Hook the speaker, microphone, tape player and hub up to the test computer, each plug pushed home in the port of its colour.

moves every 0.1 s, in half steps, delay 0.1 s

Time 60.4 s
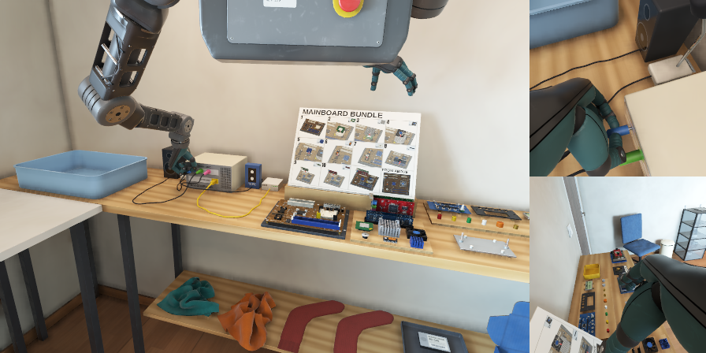C516 R590501496542580542574496433096t515488623i521606624m504606625r487607622e615408480 L427586552553582523585451479000t514464605i519444608m506455563r490457556e405510451

L514480542
L512482538
L507484528
L504488515
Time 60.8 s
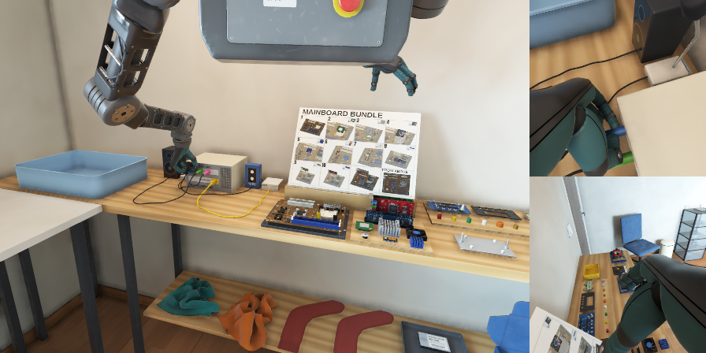C516 R590501496542580542574496433096t515488623i521606624m504606625r487607622e615408480 L428586554552582523585452480000t512463605i518444608m506455563r490457556e406510452

L501494506
L498498496e487496488
L498500493e487494491
hold
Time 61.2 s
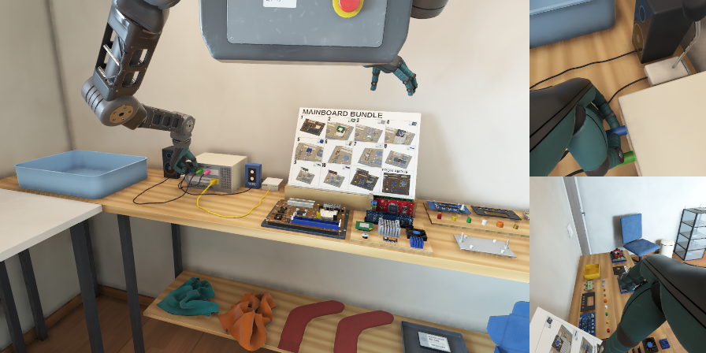C516 R590500496542580542574496433096t515488623i521606624m504606625r487607622e615408480 L428586553553581524585452478000t514464605i518444608m506455563r490457556e404510450

L498502496
hold
L498500496
Lt504484490i504516489
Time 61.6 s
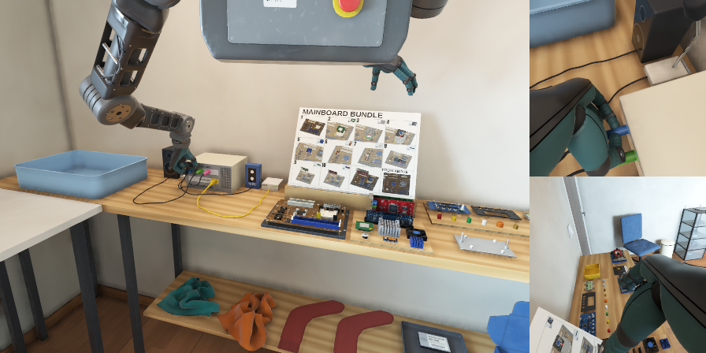C516 R590500497542580542574496433096t515488623i521606624m504606625r487607622e615408480 L428586553553581524585451478000t515464605i519444608m506455563r490457556e404510450

L498500499t501494497i501506497
Lt500501500i500499500
Lt500503501i500497500
Lt500505501i499495499
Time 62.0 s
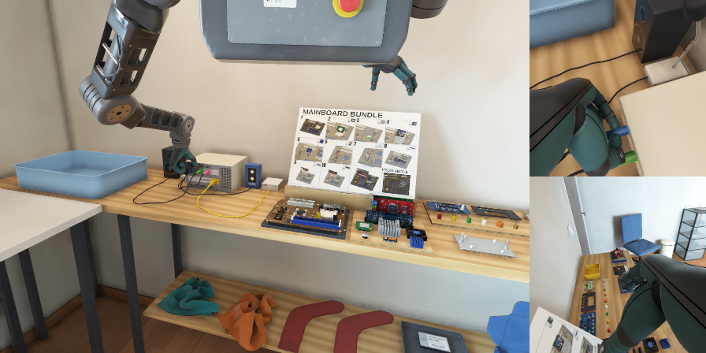C516 R590500497542580542574496433096t515488623i521606624m504606625r487607622e615408480 L427586553553581524585451478001t514465606i518442609m506455563r490457556e404510450

Lt500513500i498486499m500501505r500501504
L498500499t502512500i499488499m500502507r500502506
L494490495t502506500i499493500m500502507r500502507
L488476486502500501500t502500500i500499500m500500506r500501505
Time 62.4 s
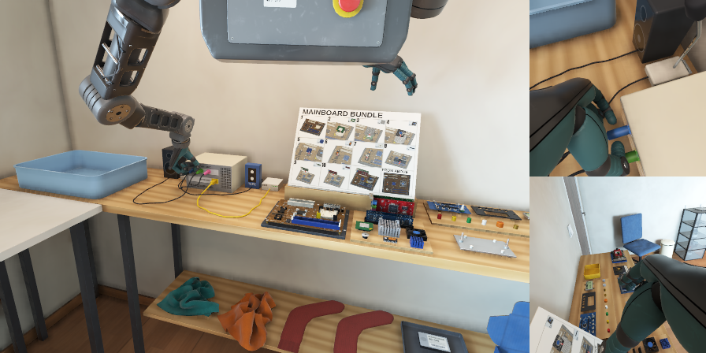C516 R590500497542580542574496433096t515488623i521606624m504606625r487607622e615408480 L427586553553581524585451478019t515478606i517430608m506457568r490459561e403509450

L488464469507500508500m500499504r500500503
L495462446512498511500m500499503r500500502
L512466422517498517500
L526470407523498522500
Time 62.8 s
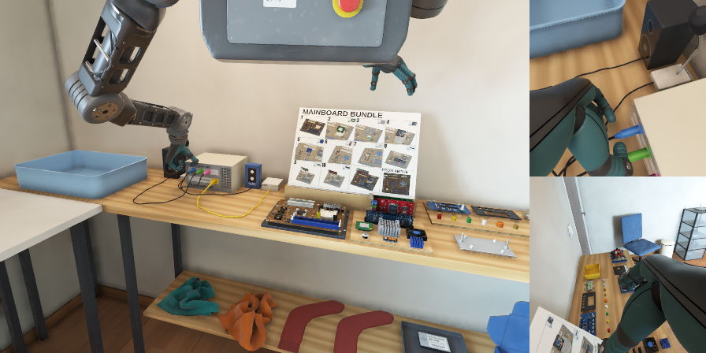C516 R590500497542580542574496433096t515488623i521606624m504606625r487607622e615408480 L425580547549583528587456476019t516477606i517429608m506457573r490460565e397508443

L535472402527498524500e466490421
L536474400527498524500e475492429
L536474403526498526500e484494437
L537476406524498525500e494500441
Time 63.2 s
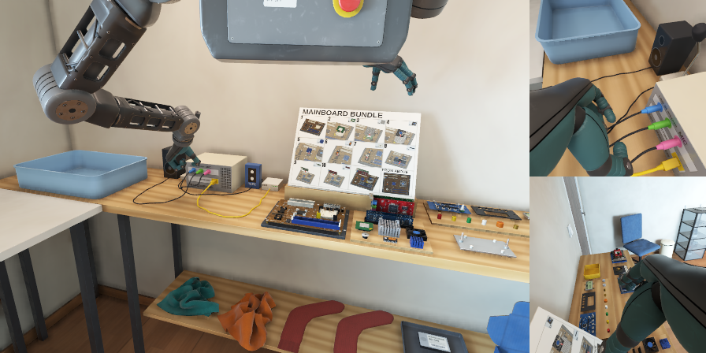C516 R590500497542580542574496433096t515488623i521606624m504606625r487607622e615408480 L431574527533584544593478471019t517477606i517430608m506457574r490460566e390506424

L533480418522498521500e499502450
L525484432520498517500e502504460
L517488450515498513500
L512492464510498510500
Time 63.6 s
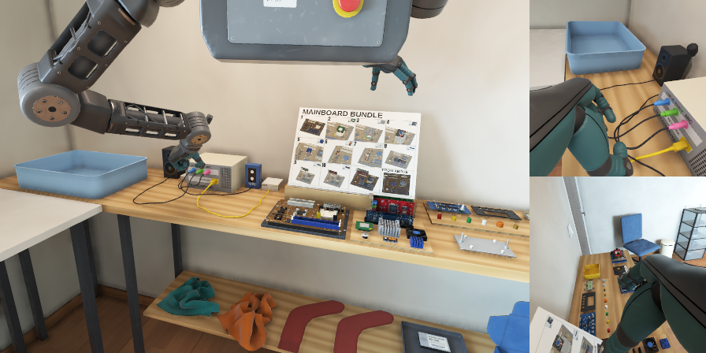C516 R590500497542580542574496433096t515488623i521606624m504606625r487607622e615408480 L437569511521580556596496471019t517477606i517430608m506457574r490460566e390506415

L506496482
hold
hold
hold
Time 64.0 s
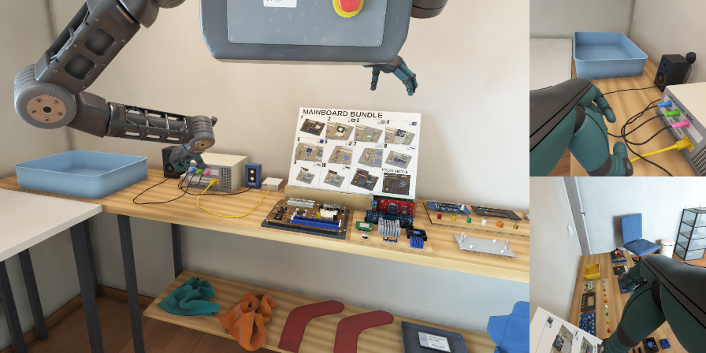C516 R590500497542580542574496433096t515488623i521606624m504606625r487607622e615408480 L438569508518579559596500471019t517477606i517430608m506457574r490460566e390507414

hold
hold
hold
hold
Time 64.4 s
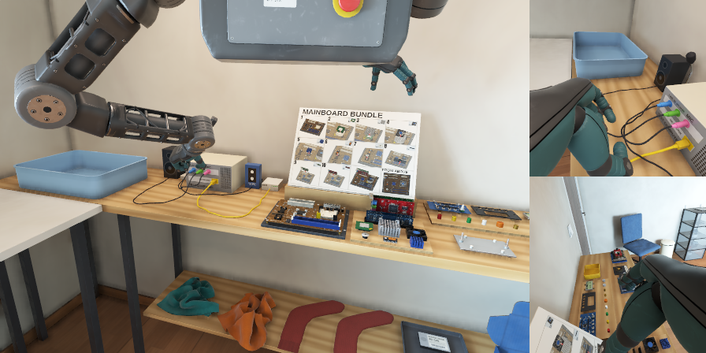C516 R590500497542580542574496433096t515488623i521606624m504606625r487607622e615408480 L438569508518579559596500471019t517477606i517430608m506457574r490460566e390507414

hold
hold
hold
hold
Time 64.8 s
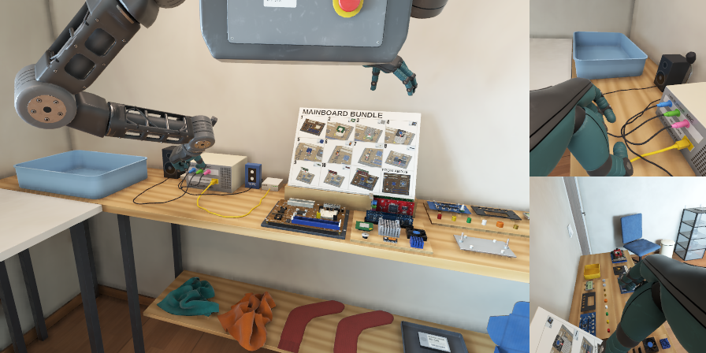C516 R590500497542580542574496433096t515488623i521606624m504606625r487607622e615408480 L438569508518579559596500471019t517477606i517430608m506457574r490460566e390507414

done
